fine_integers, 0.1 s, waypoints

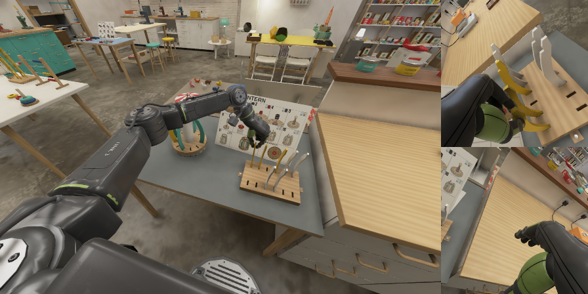R 350 -342 1196, 1 0 -100, 97 -25 1, 96, tips 15 -12 123, 21 106 124, 4 106 125, -13 107 122, -28 104 102. L 558 9 972, 2 0 -100, 0 100 0, 0, tips 15 -37 124, 17 -53 125, 7 -44 68, -10 -40 60, -21 -39 55. Base. Head 17 46. Camera 100 22 1410, 67 21 -72, 30 -96 0
35048,-34164,119635,24813,19156,57,9600,1497,-1205,12306,2110,10566,12424,396,10633,12532,-1254,10669,12162,-2814,10436,10223,55770,937,97195,65,31189,-27,0,1533,-3678,12404,1662,-5274,12523,665,-4357,6808,-966,-3968,6033,-2062,-3925,5459,0,0,0,2998,7988

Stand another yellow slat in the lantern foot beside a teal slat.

35084,-34178,119623,24858,19197,39,9600,1492,-1200,12307,2113,10562,12425,393,10631,12533,-1256,10666,12164,-2816,10434,10224,55768,910,97199,15,31256,19,47,1639,-4849,12014,1828,-4158,12114,665,-4358,6547,-968,-4021,5759,-2071,-4029,5225,-36,-28,-2,2976,7994
